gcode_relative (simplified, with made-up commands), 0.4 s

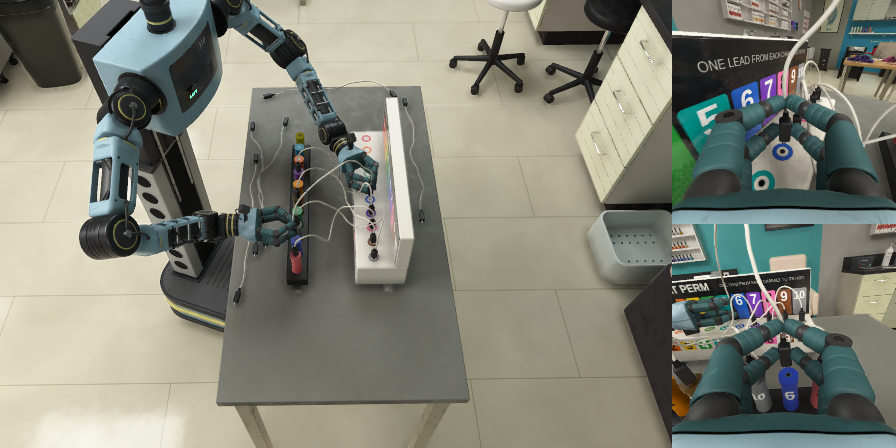R 431 -194 170, 94 34 -3, 33 -94 -8, 0, tips 19 -8 129, 19 7 129, -19 13 131, -19 -11 131. L 580 24 153, 74 -67 -3, -67 -74 2, 0, tips 19 8 129, 19 -6 128, -19 -11 131, -19 14 132. Base. Camera 807 -911 1306, -19 55 -82, 94 33 0

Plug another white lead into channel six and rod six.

T2 G91 G1 X-0.3 Y0.2 Z-0.5 A0.1 B0.0 C-0.1 S0.0
T2 M100 (index) 0.0 -1.1 0.2
T2 M100 (middle) 0.0 -1.0 0.1
